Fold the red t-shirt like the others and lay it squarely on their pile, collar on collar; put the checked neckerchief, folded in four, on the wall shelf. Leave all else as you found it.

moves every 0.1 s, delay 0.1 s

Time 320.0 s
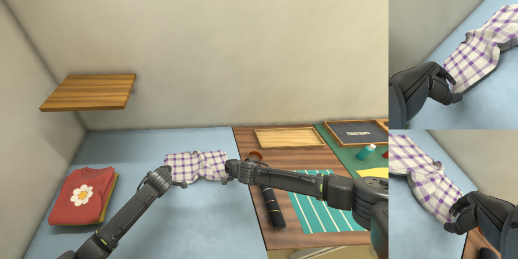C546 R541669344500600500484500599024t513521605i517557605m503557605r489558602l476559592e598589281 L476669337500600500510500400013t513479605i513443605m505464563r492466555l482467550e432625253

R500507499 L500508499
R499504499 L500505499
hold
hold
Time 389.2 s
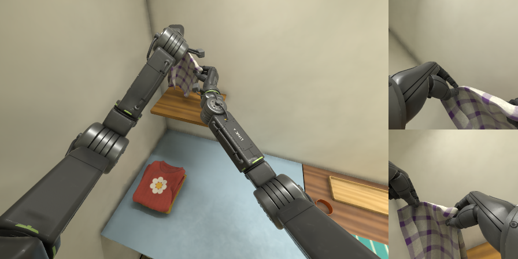C546 R506577399439509579569458559001t512529606i518543606m503542606r489539603l476540592e553600288 L490559408498574567502567426000t510466604i514455605m505463554r492464548l481465543e450578309

hold
hold
R500499498
R500500498e504496504
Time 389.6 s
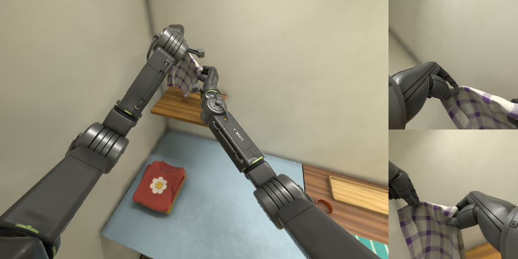C546 R506577399439509579569458559000t511530606i515543605m502541606r489539603l476540592e553600288 L490559408498574567502567426000t510466604i514455605m505463554r492464548l481465543e450578309

Re506495505
R501501499
Re506494504
hold
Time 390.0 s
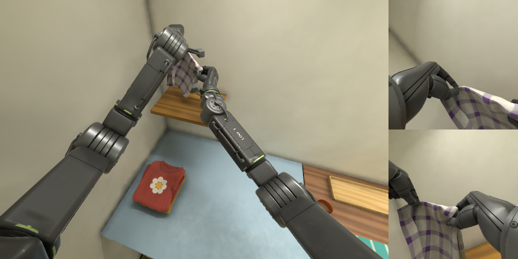C546 R506577399439509579569458558000t511530606i515543605m502541606r489539603l476540592e554599288 L490559408498574567502567426000t510466604i514455605m505463554r492464548l481465543e450578309

hold
hold
hold
hold
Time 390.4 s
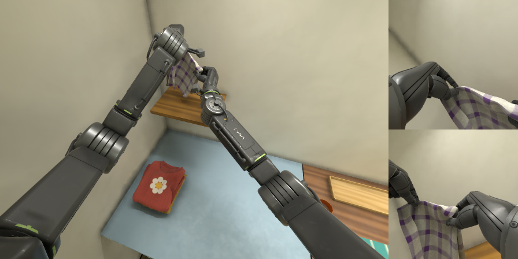C546 R506578399439509579569458559000t511530606i515543605m502541606r489539603l476540592e555598289 L490559408498574567502567426000t510466604i514455605m505463554r492464548l481465543e450578309

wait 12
R504498499499500499500 L501500500501502500500
R507496500498500498500 L502501502501503500500
R511494502497500496500 L503502504502504500500
R513493503497500495500 L504503505502505500500
R514493505496500494500 L505504506502505500500
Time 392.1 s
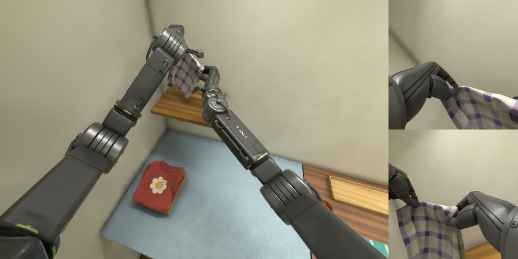C546 R508577400439511579569458559000t511530606i515543605m502541606r489539603l476540592e557597289 L491559409500574567500567426000t510466604i514455605m505463554r492464548l481465543e450578309

R515493506496500494500 L505505507502506499500
R516492507495500493500 L506505507503506499500
R517493508495500493500 L506506508503507499500
R516493508494500492500 L507507509503507500500
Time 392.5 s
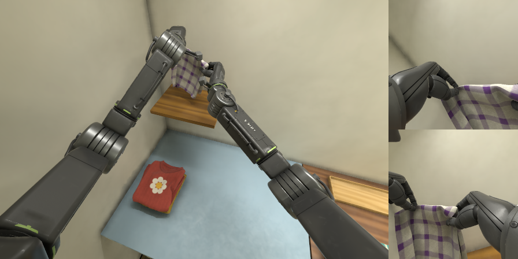C546 R512575402440519578566456561000t511530606i515543605m502541606r489539603l476540592e562594291 L492561411504572569496569428000t510466604i514455605m505463554r492464548l481465543e450578309

R516495509494501493500 L507507509503508500500
R515495510494501492500 L507507510503507500500
R515496510495500492500 L506507510503507500500
R514497510495500492500 L506508509502507499500
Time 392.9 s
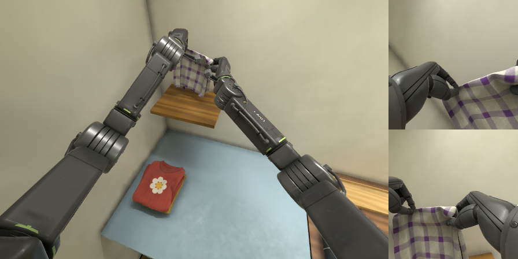C546 R517574406443529577562455564000t511530606i515543605m502541606r489539603l476540592e566588294 L495563415510570571490571431000t510466604i514455605m505463554r492464548l481465543e450578309

R513497510495500493500 L506508509502507499500
R512497510495501494500 L506508508502506499500
R510497509495500494500 L505507507502505499500
R509498507496500495500 L504506506502504500500
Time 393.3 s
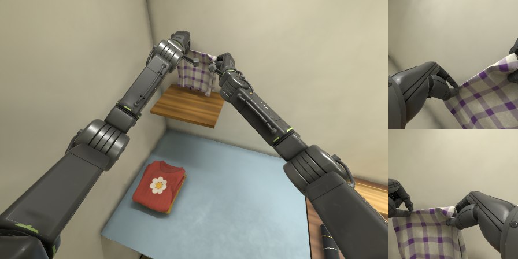C546 R521574410445537575559453566000t512530606i515543605m502541606r489539603l476540592e568583297 L497566419516569571485573433000t510466604i514455605m505463554r492464548l481465543e451576309

R508498506497500495500 L503505505502504500500
L502503503
R503498501
hold
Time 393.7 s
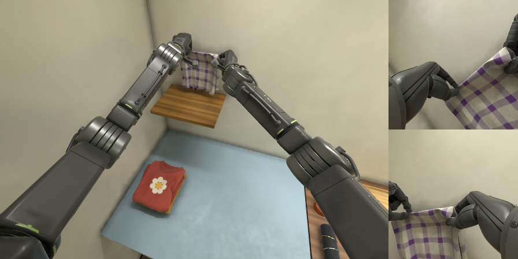C546 R524574412448543574556453568000t512530606i515543605m502541606r489539603l476540592e569579298 L498568421519567572483574435000t510467604i514455605m505463554r492464548l481465543e452575310

hold
hold
hold
hold
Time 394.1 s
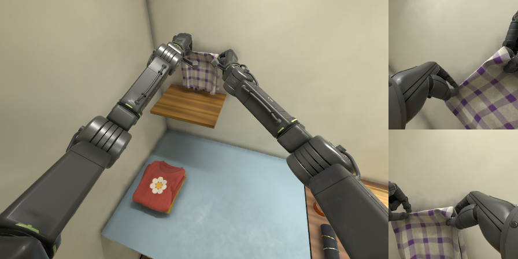C546 R524574413448543573556453568000t512530606i515543605m502541606r489539603l476540592e569578298 L498568421519567572482574435000t510467604i514455605m505463554r492464548l481465543e452575310

hold
R500499497
hold
hold
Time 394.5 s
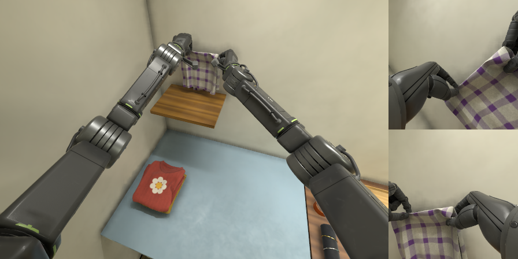C546 R524574412448543573556453568000t512530606i515543605m502541606r489539603l476540592e569578298 L498568421519567572482574435000t510467604i514455605m505463554r492464548l481465543e452575310

hold
R500499498
hold
R500500500 L500501500
R500503502 L500503502
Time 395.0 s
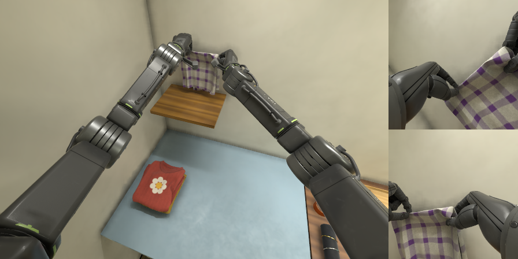C546 R524574412448543573556453568000t512530606i515543605m502541606r489539603l476540592e569578298 L498568421519567572482574435000t510467604i514455605m505463554r492464548l481465543e452575310

R500506505 L500506504
R500508505 L500508505
R500511504 L500511503
R499513500e493500501 L499513500
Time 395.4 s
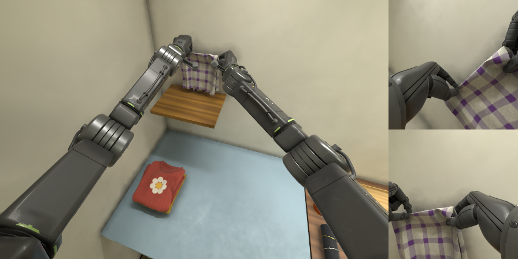C546 R524576414448543573556453568000t512530606i515543605m502541606r489539603l476540592e567578299 L499570423519567572482574435000t510467604i514455605m505463554r492464548l481465543e453574310

R499515496 L498516496
R498517493 L497517492
R498519490 L497519489
R497519488499501499500 L496519487
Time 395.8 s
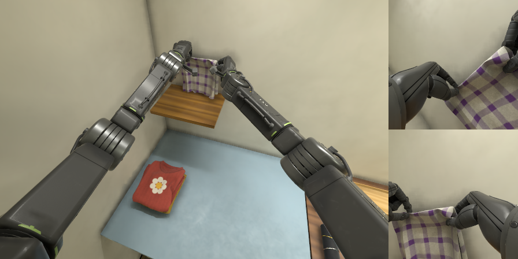C546 R523581414448543573556452568000t512530606i515543605m502541606r489539603l476540592e566580298 L498576423519567572482574435000t510467604i514455605m505463554r492464548l481465543e454576309

R496519485 L495519484
R495518484499501498500 L494519482499500500500
R494518482500501498500 L494518480
R494517481500501498500 L493518479
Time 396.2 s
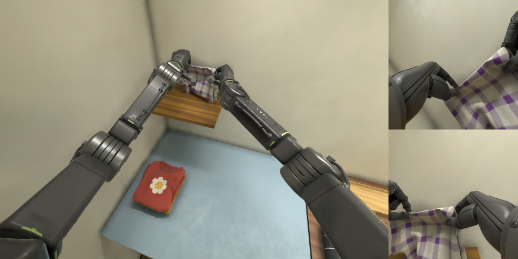C546 R522587411449545574556453568000t512530606i515543605m502541606r489539603l476540592e567585296 L497581419519567572482574435000t510467604i514455605m505463554r492464548l481465543e451584307

R494516480500501498500 L494517479
R494516481 L493517480
R494515482499501498500 L494516481499500501500
R495515483 L494516482
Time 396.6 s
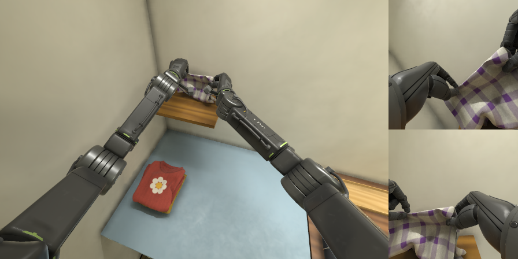C546 R520593405451546574556451567000t512530606i515543605m502541606r489539603l476540592e568591293 L494588413519568571482574435000t510467604i514455605m505463554r492464548l481465543e446592302

R496514484499501498500 L495515483
R496512486499501499500e502507495 L495514485499500500500
R496511487499501499500 L496512486
R497509489499501499500 L497510488499501500500
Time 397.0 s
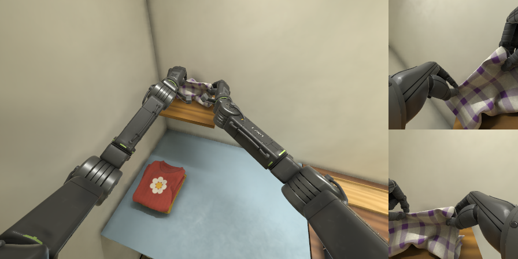C546 R519598400453548574556451567000t512530606i515543605m502541606r489539603l476540592e569595290 L493593408519569570482573434000t510467604i514455605m505463554r492464548l481465543e443597299

R498506491499501499500 L498508491
hold
hold
hold
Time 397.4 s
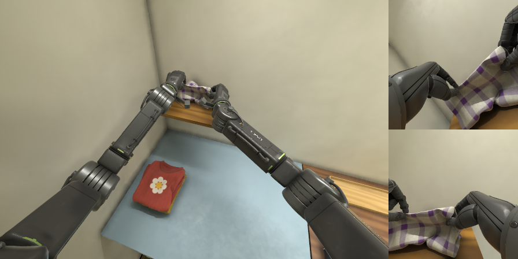C546 R518600398454549574556451567000t512530606i515543605m502541606r489539603l476540592e570596289 L492595405519569570482572433000t510467604i514455605m505463554r492464548l481465543e441600297

L500499498
hold
hold
hold
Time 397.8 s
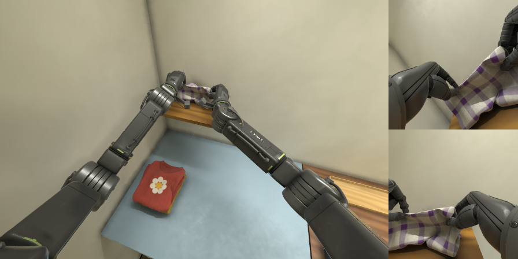C546 R518600398454549574556451567000t512530606i515543605m502541606r489539603l476540592e570596289 L492596405519569570481572433000t510467604i514455605m505463554r492464548l481465543e441600296

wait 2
R499501495 L499501495e497499500
R498502492500500499500 L498503491
R497504488 L496505487499500500500
R496505486500501499500 L495506485
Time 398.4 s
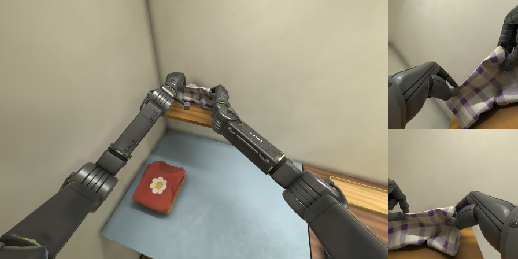C546 R518601397454549574556451567000t512530606i515543605m502541606r489539603l476540592e570597288 L492596404519569570481572433000t510467604i514455605m505463554r492464548l481465543e440600296

R495506484499501499500 L494508483
R495507484499501498500 L494510482
R494507483499501498500 L494511480499500500500
R495508482500501498500 L493512480
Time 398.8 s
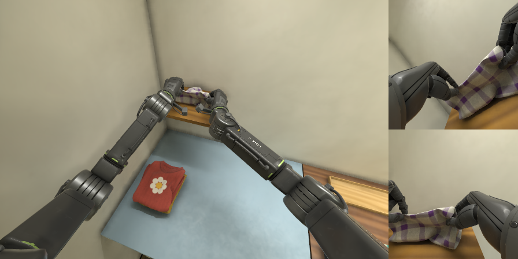C546 R516603392456551574556451567000t512530606i515543605m502541606r489539603l476540592e570599286 L490599399519570569482572433000t510467604i514455605m505463554r492464548l481465543e437603293

R494509482500501498500 L493513479499500501500
R495508482500501498500e501507494 L493514479499500501500
R495509482499501498500e501506495 L494514479498500501500
R495508483e501506495 L494514479
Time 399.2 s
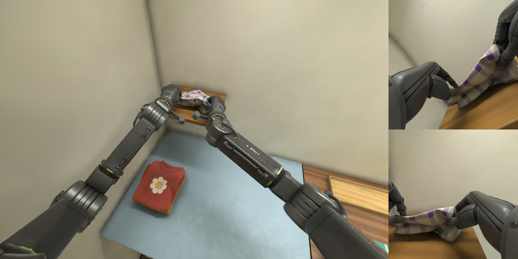C546 R514606387458552574555450566000t512530606i515543605m502541606r489539603l476540592e571603284 L488603393519571568481571432000t510467604i514455605m505463554r492464548l481465543e434607287

R495508484499501499500e500506494 L494514480497500501500
R495508484e499507494 L494514481
R495507485499501499500e499506495 L494513483498500501500
R496507487 L495512484498500500500
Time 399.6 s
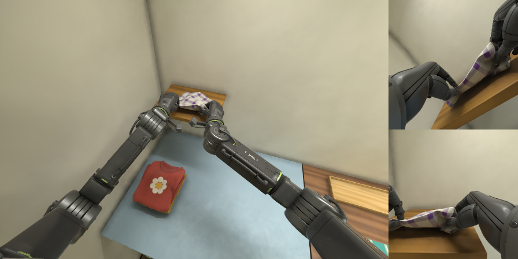C546 R513609382459553574556450566000t512530606i515543605m502541606r489539603l476540592e571605282 L486608387518573566481569430000t510467604i514455605m505463554r492464548l481465543e431611283

R497506489 L496511486498500500500
R498505490 L496509488
L498507491
hold
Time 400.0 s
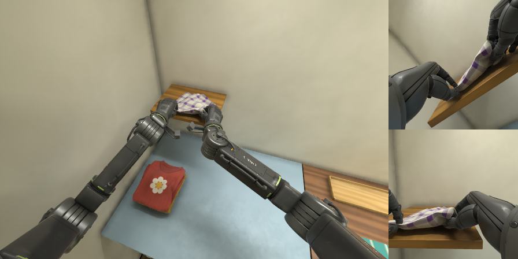C546 R512610379460554574556450566000t512530606i515543605m502541606r489539603l477540592e572606280 L484612383518574565481567429000t510467604i514455605m505463554r492464548l481465543e429613279

Rt502516495i502491497m502495497l500499500
Rt502513496i502493498m502496498
hold
L500499499
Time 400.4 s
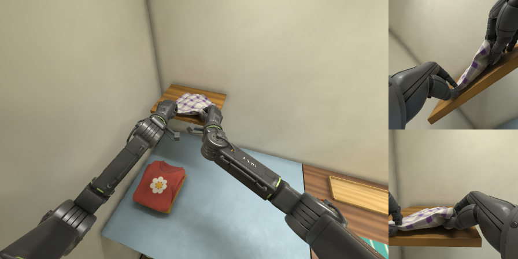C546 R511611379460554574555450566000t513529606i517543606m503541606r489539603l478540592e572607280 L484612382518574565481567429000t510466604i514455605m505463554r492464548l481465543e428613278

hold
hold
L500499500
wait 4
Le512506497
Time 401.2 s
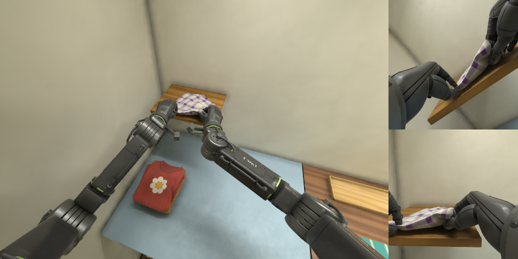C546 R511611379460554574555450566000t513529606i518542606m504541606r489539603l478540592e572607280 L484612382518574565481567429000t510466604i514455605m505463554r492464548l481465543e428613278

Le526514491
Le539519486
Le547520485
Le551517485
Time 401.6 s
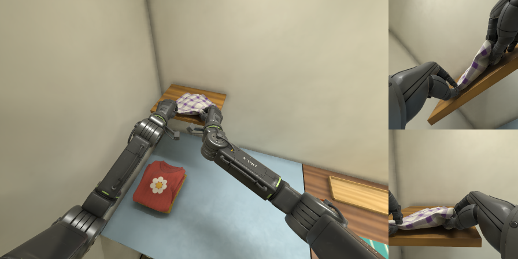C546 R512611379460554574555450566000t513529606i518542606m504541606r489539603l478540592e572607280 L484612382518574565480567428000t510466604i514455605m505463554r492464548l481465543e434617276

Le552513486
hold
Le525503495
L499500499500499501500
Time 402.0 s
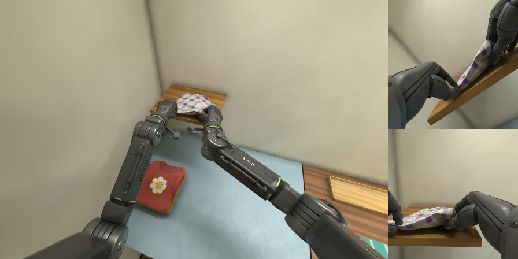C546 R511611379460554574556450566000t513529606i518542606m504541606r489539603l478540592e571607280 L484612382518574565480567429000t510466604i514455605m505463554r492464548l481465543e448621271

hold
hold
hold
R499497498 L500495499
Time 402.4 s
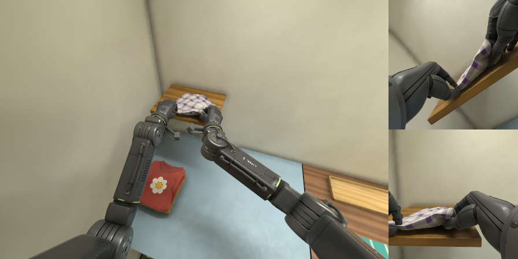C546 R511611379460554574555450566000t513529606i518542606m504541606r489539603l478540592e571607280 L484613383518574565480567428000t510466604i514455605m505463554r492464548l481465543e452622270

R499495497500499501500 L500491498e493498506
R499491495500498502500 L500486498e489497508
R500489494500497503500t500515495i500493497 L500483497500501500500e486496509
R500486493500496503500t500513496i500494498 L500480496e485494510
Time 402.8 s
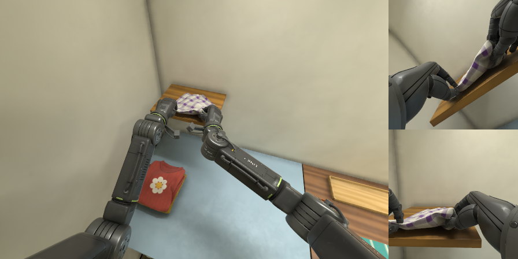C546 R511609378459554574555451567000t513529606i518542606m504541606r489539603l477539592e572607280 L484610382517574565481567428000t510466604i514455605m505463554r492464548l481465543e450621271

R500485493500495503500 L499478495e482492511
R499483492501495503500 L499477495500501500500e479491512
R498482492501495503500 L499476495e478490513
R498481491501496503500 L499476495
